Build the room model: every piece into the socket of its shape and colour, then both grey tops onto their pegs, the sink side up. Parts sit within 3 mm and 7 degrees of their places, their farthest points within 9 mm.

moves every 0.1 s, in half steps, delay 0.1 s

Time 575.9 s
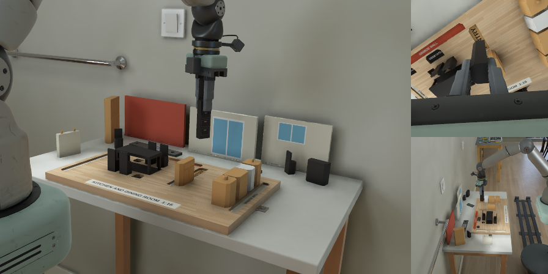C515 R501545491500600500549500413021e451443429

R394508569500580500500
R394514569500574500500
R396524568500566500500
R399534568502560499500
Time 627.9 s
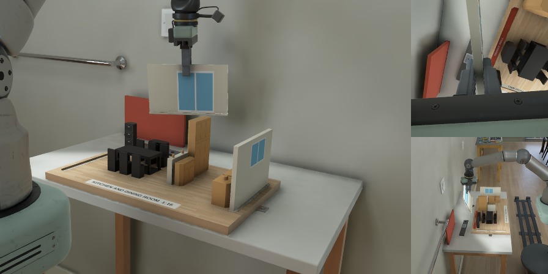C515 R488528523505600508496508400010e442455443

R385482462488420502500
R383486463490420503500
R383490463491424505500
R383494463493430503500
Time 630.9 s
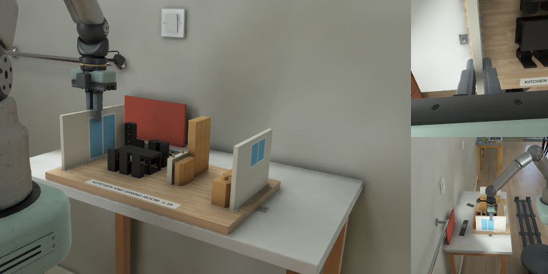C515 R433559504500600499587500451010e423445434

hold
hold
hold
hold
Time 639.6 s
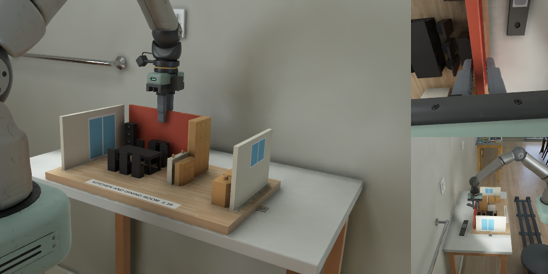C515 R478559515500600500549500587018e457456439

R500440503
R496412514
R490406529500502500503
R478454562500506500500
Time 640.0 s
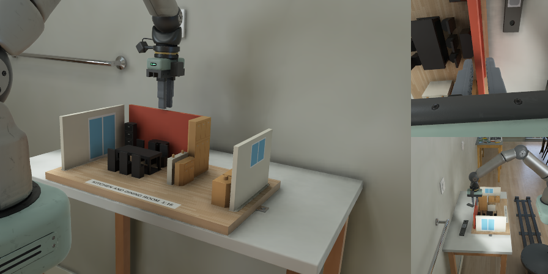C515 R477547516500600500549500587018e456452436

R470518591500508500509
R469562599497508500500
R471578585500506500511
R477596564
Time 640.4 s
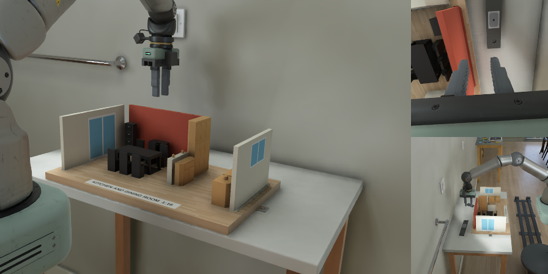C515 R471546533500600499554501584030e453466448

R485612548502500499510
R489620532
R492616519500500500503
R499592508
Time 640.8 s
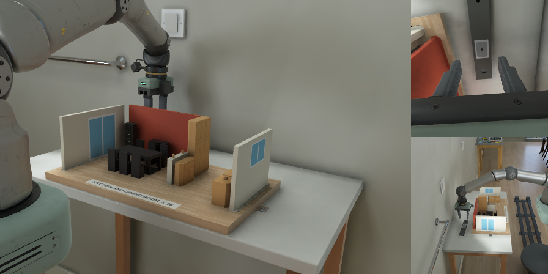C515 R467570545500600500554500584051e451488459

R501564504
R501530502
R500510500
hold
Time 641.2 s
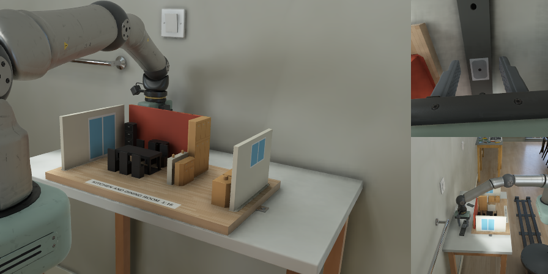C515 R467584546500600499554501584054e451499461

hold
R502512499
R500524497
R500522497
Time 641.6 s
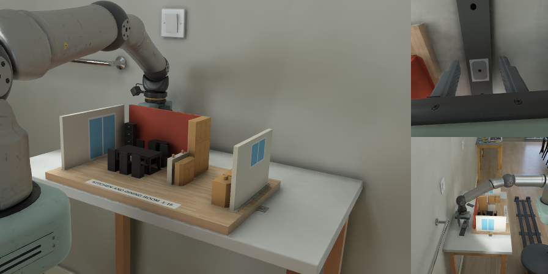C515 R467585546500600500554500584054e451499461

R500510500
hold
hold
R500500500502500499472
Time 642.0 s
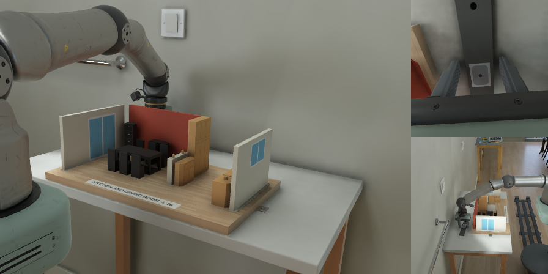C515 R467589546500600500554500584054e452501461

hold
hold
hold
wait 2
R500468500
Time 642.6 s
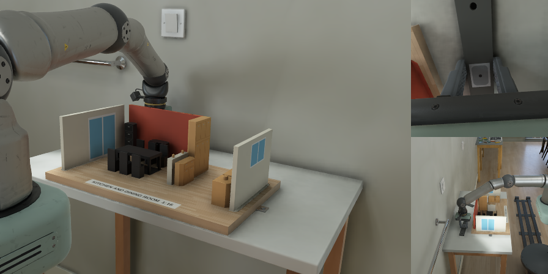C515 R467589546501600500554499584037e451500461

R499434498
R500402497
R503386495498502501500
R510380484498508501500
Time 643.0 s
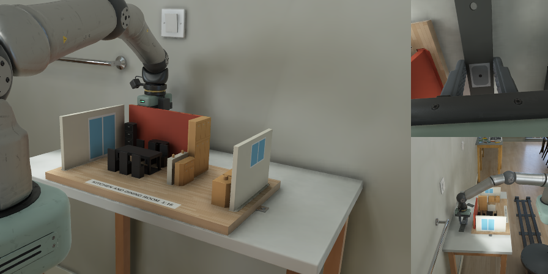C515 R467576545501600500554499584037e451492460

R520384471499518498500
R534396450498530494500
R545410431497538493500
R555432415495544491500
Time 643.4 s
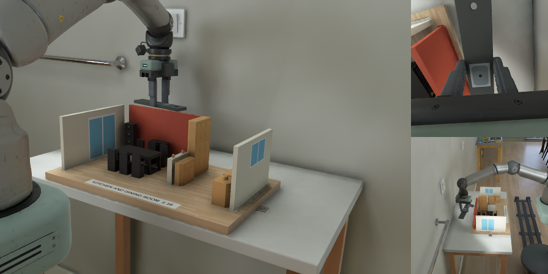C515 R472551539502600500565499576037e452473452

R562454404495550491500
R565474399498554488500e491426443
R567486395500556487500e486436447
R569494394500556487500
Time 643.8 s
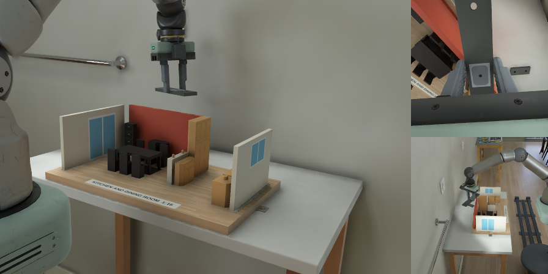C515 R485539518509600496589494546037e451454439

R569498394500558487500
R569502394502558486500
R568508397503554485500
R568516397503552485500
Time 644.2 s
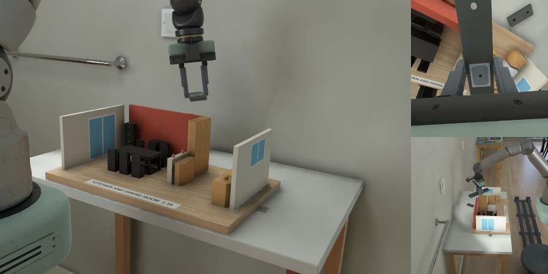C515 R500539494516598491599484504037e450443429

R567524398503548485500
R562538402504542486500
R557556411504538489500
R547578427502528490500
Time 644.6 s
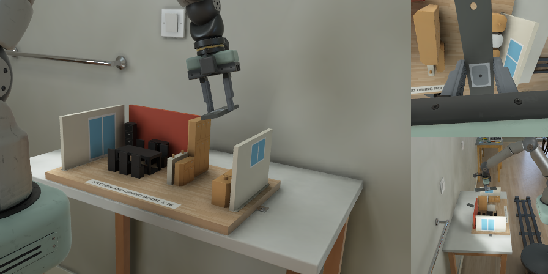C515 R515545472523597488591474467037e450439423

R536592446502516493500
R521582468500508497500
R510562487
R500532497
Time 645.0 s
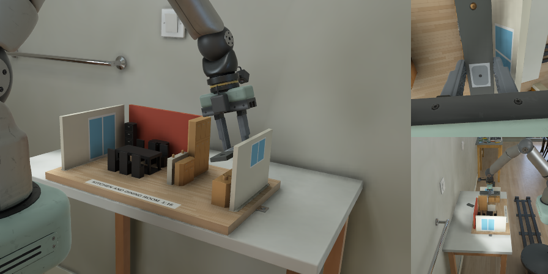C515 R523563459525596485583471453037e456445428

hold
R498500501
hold
R500500500
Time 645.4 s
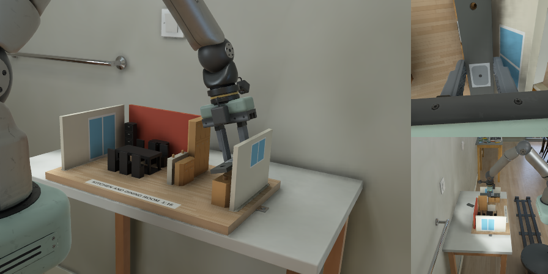C515 R523567459525596485583471453037e457447430

hold
R502502499
R505508496
R506512495503500503500
R505510496503500507500
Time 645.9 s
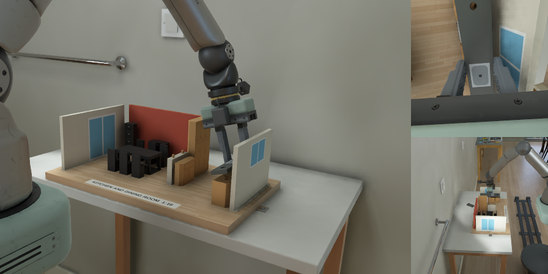C515 R524568458525596485583471453037e457447431

R503508497505500509500
R500510500505500506500
R498508501505500506500
R497506503505500509500
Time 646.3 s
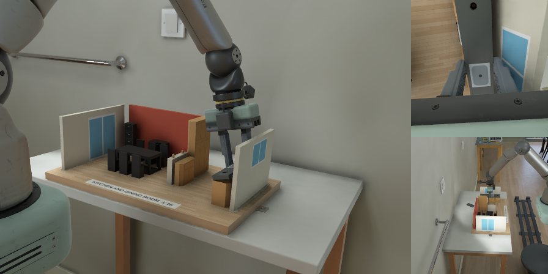C515 R525570458520597488585477452037e462447429

R497506503505500509500
R497504503504500505500
hold
hold
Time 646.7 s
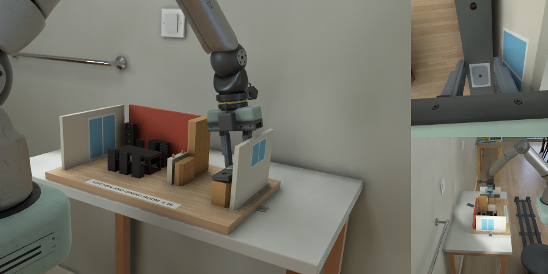C515 R524570458515598491586482452037e465447426

hold
R497502503496500495500
R494500502494500489500
R493498503492500486500
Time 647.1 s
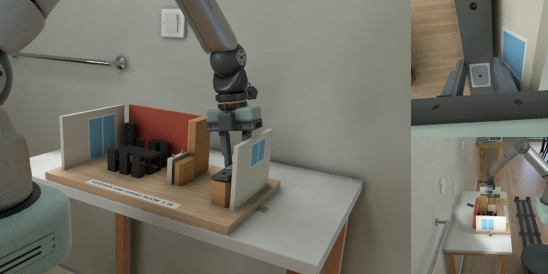C515 R524570458517598490586481452037e464447427

R497498503492500486500
R498498501
hold
R500500500
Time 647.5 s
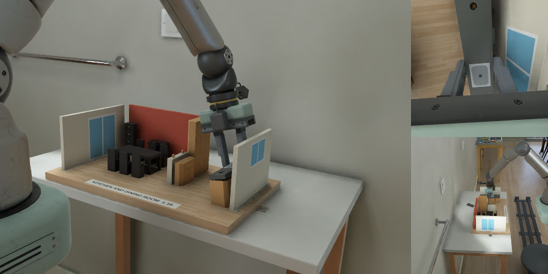C515 R523570459525596486584471453037e458448431

R500500500499500498500
hold
hold
R500500500500500500510
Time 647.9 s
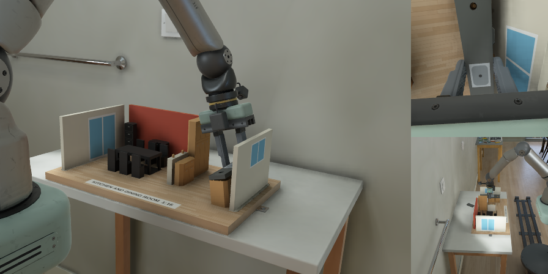C515 R523570459525596485583471453037e457448432

R500500500500500500509
hold
hold
hold
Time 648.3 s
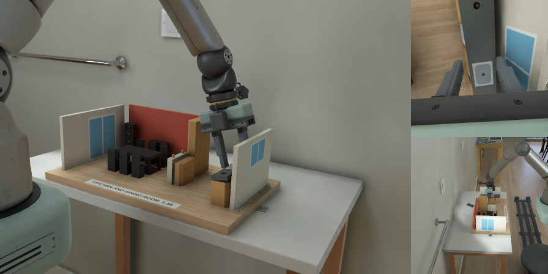C515 R523570459525596485583471453046e457448432

R498492501503500503500
R495482504506500511500
R489482506511500520500
R483492508516500526500
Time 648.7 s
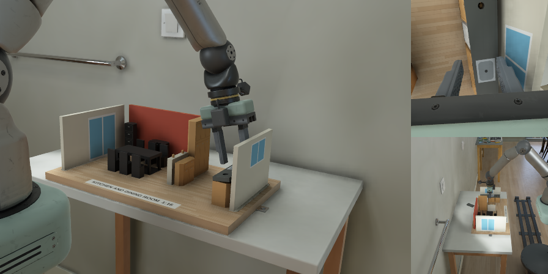C515 R522568460520597489585477452046e459446429

R489504509517500527500
R495512507514500524500
R499516506508500517500
R500516503
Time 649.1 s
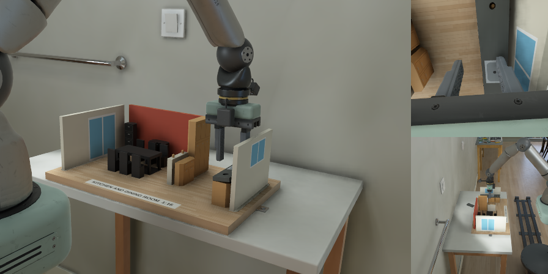C515 R520569461502600499587498451046e470445421

R498512501501500502500
hold
hold
R510496528500504500500
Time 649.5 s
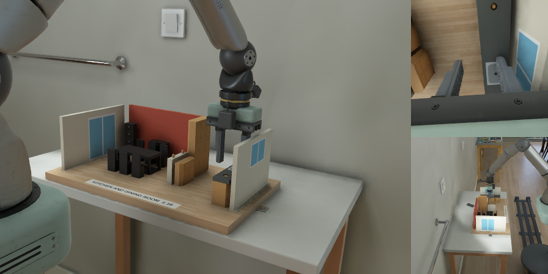C515 R520570461500600500587500451046e472446421

R522486559501510502500
R533480592501524502500
R540480611500540500500
R543492621500548500500
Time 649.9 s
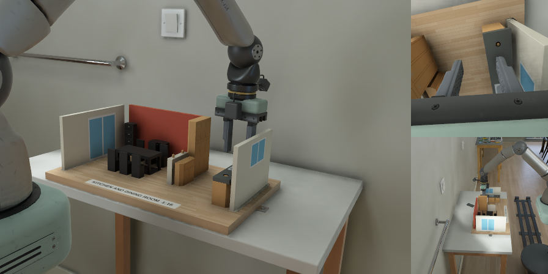C515 R526566477500600500579500439046e472451426

R543508617500550500500
R535544595500544500500
R526582571502536499500
R516586539502520499500
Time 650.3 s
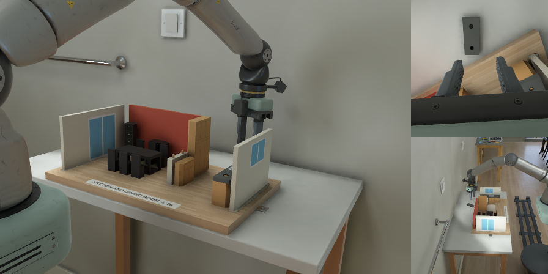C515 R534572500499600499554500416046e476472441

R507566515
R503534503
R501512502
hold
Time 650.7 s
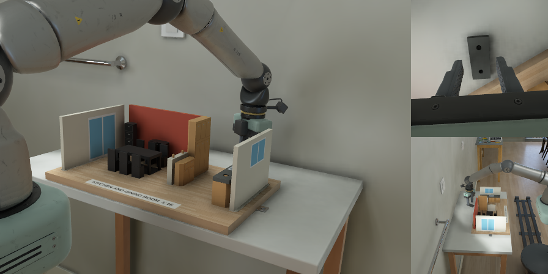C515 R535584503499600500549500413046e479485445

hold
R502516499
R502530499
R502526499
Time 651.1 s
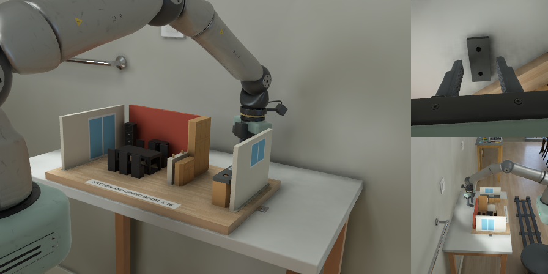C515 R535587503500600500549500413046e480486445

R500512500
hold
hold
R500500500499502498472
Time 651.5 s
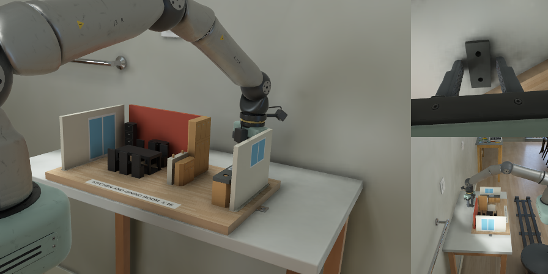C515 R535589503500600500549500413046e480488446

hold
R500500500500500500500
hold
hold
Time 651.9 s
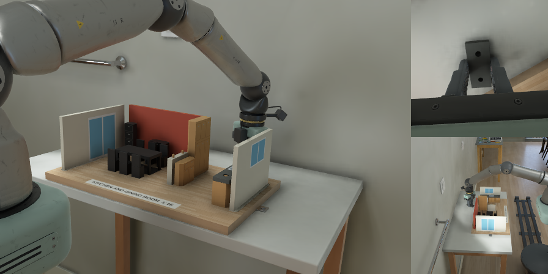C515 R536589503500600500548500412029e480488446

hold
R500470500
R500434500
R499402498
R495388497
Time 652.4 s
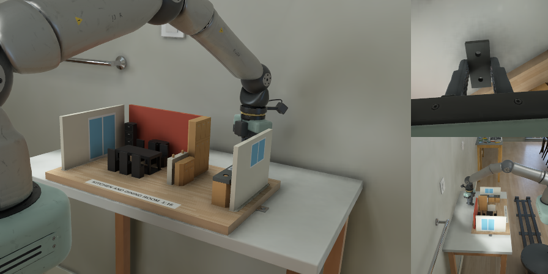C515 R536582503500600500548500412029e479483445

R487380490e469428481
R478382485
R463388476
R450398466500496500500
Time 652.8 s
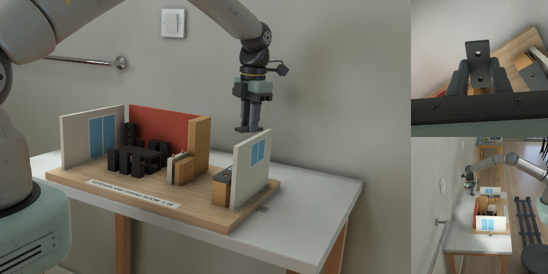C515 R533556501500600500548500412029e473467440

R433414454500484500500
R417436444498470501500
R406460437498458501500
R399478435498450501500
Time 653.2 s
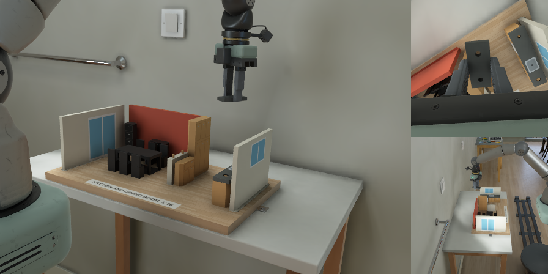C515 R518537491500600501559500419029e461447429

R398494433498450501500
R402510435498456501500
R426548449498470501500
R452586469500484500500
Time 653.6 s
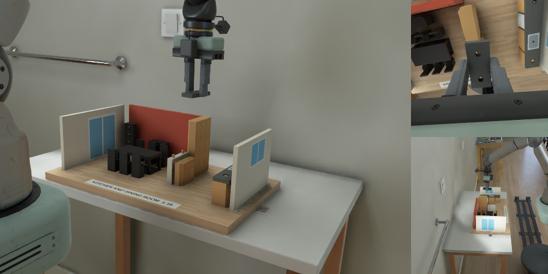C515 R496536477500600500584500445029e449432413

R479610486
R493612495
R500592500
R500564500500500500500
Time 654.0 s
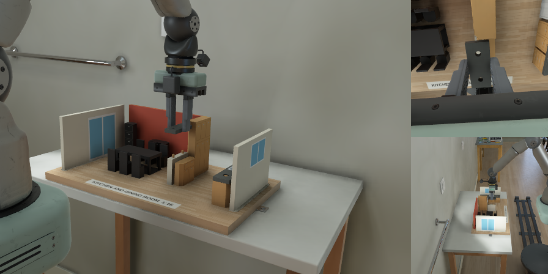C515 R490557472500600500587500451029e451436419

R500532500
hold
hold
hold
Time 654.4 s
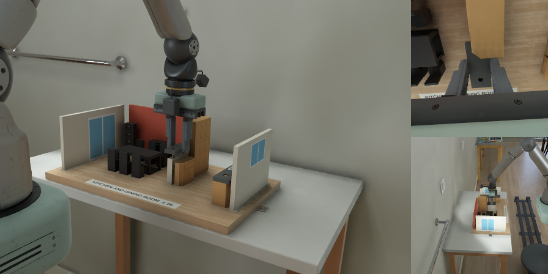C515 R490566472500600500587500451029e454440424

R500504500
R500508500
R500510500
R500512500
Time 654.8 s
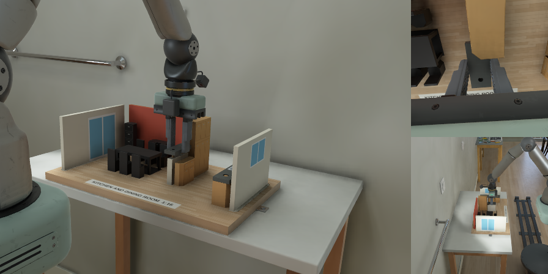C515 R490567472500600500587500451029e454440424

R500514500
R500514500
hold
R499506498
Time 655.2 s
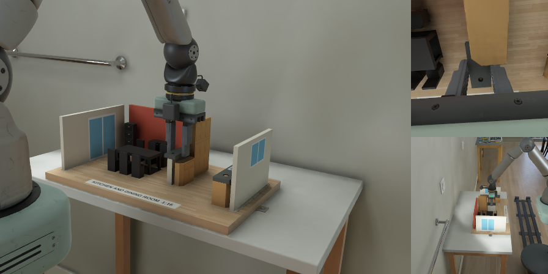C515 R490569472500600500587500451029e455442425

hold
hold
R500504500500500500510
R500502500500500500509
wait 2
